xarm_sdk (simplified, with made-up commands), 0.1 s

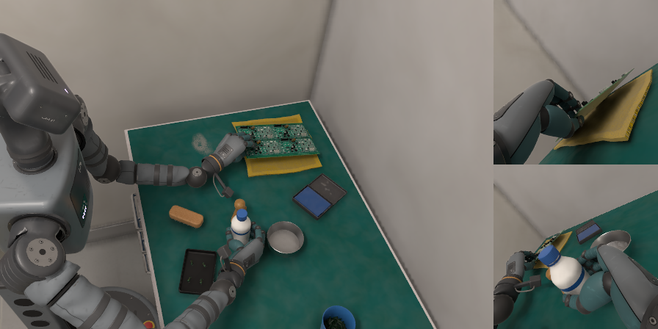R 474 61 61, -19 92 -34, 98 21 1, 42, tips 15 17 124, 21 73 125, 4 75 125, -12 76 122, -28 71 109. L 533 367 46, 59 57 -57, -48 -32 -82, 0, tips 17 -41 123, 22 -55 125, 4 -53 125, -12 -51 119, -28 -50 110. Camera 355 -599 1143, 11 63 -77, 99 -10 7
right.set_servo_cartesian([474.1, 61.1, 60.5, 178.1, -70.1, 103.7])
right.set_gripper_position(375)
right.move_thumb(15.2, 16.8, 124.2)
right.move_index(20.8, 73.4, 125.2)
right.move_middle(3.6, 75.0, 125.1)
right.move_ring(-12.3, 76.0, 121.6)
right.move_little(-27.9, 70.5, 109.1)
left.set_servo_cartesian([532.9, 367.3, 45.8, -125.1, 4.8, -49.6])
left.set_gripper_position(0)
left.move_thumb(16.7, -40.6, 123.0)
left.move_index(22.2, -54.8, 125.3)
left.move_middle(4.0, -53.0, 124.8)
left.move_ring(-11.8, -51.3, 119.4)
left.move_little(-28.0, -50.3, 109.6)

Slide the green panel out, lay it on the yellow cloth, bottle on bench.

right.set_servo_cartesian([473.9, 60.2, 58.0, 178.8, -69.8, 102.9])
right.set_gripper_position(244)
right.move_thumb(12.3, 45.8, 117.2)
right.move_index(20.8, 58.4, 122.2)
right.move_middle(4.3, 64.1, 121.5)
right.move_ring(-11.8, 71.6, 120.7)
right.move_little(-27.9, 70.4, 109.1)
left.set_servo_cartesian([531.6, 365.5, 31.7, -128.6, 4.6, -49.9])
left.move_thumb(16.1, -73.6, 104.4)
left.move_index(19.1, -33.6, 115.0)
left.move_middle(5.0, -39.0, 116.8)
left.move_ring(-11.8, -50.3, 119.4)
left.move_little(-27.9, -50.3, 109.6)
